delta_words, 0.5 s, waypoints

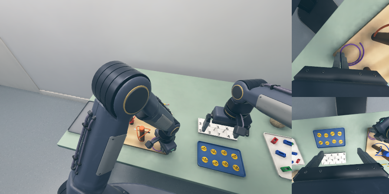R 295 496 285, 0 100 0, -97 0 24, 110. L 86 678 294, 0 100 0, -45 0 89, 3. Base. Head 14 46. Camera 1505, 0 72 69, 100 0 0

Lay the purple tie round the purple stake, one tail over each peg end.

R right 0 tipaway 0 L left 18 up 177 away 29 tipaway 0 close 2 B500500500
